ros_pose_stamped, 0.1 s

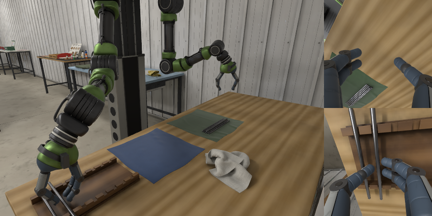R 509 -687 896, 0 -10 -99, 0 99 -10, 12, tips 0 -15 145, 12 15 147, -12 14 147. L 450 296 983, 0 0 -100, 82 57 0, 60, tips 0 39 146, 12 -38 147, -12 -38 147. Base. Camera 980 -808 1279, -65 68 -34, 73 69 -1
right_pose: {position: {x: 0.5088, y: -0.6873, z: 0.8963}, orientation: {x: -0.001, y: -0.999, z: 0.052, w: 0.001}}
right_gripper: {position: 0.0124}
right_thumb: {thumb_x: 0.0000, thumb_y: -0.0151, thumb_z: 0.1450}
right_index: {index_x: 0.0115, index_y: 0.0146, index_z: 0.1468}
right_middle: {middle_x: -0.0115, middle_y: 0.0143, middle_z: 0.1469}
left_pose: {position: {x: 0.4502, y: 0.2963, z: 0.9832}, orientation: {x: 0.462, y: 0.887, z: 0.002, w: 0.002}}
left_gripper: {position: 0.0598}
left_thumb: {thumb_x: 0.0000, thumb_y: 0.0390, thumb_z: 0.1457}
left_index: {index_x: 0.0115, index_y: -0.0379, index_z: 0.1468}
left_middle: {middle_x: -0.0115, middle_y: -0.0379, middle_z: 0.1468}
base: {forward: 0.0000, left: 0.0000, turn_left: 0.000}

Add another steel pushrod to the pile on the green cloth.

right_pose: {position: {x: 0.5081, y: -0.6872, z: 0.8902}, orientation: {x: -0.001, y: -0.999, z: 0.053, w: -0.002}}
right_index: {index_x: 0.0115, index_y: 0.0141, index_z: 0.1468}
right_middle: {middle_x: -0.0115, middle_y: 0.0144, middle_z: 0.1469}
left_thumb: {thumb_x: 0.0000, thumb_y: 0.0392, thumb_z: 0.1457}
left_index: {index_x: 0.0115, index_y: -0.0378, index_z: 0.1469}
left_middle: {middle_x: -0.0115, middle_y: -0.0378, middle_z: 0.1469}
base: {forward: 0.0000, left: 0.0001, turn_left: 0.000}
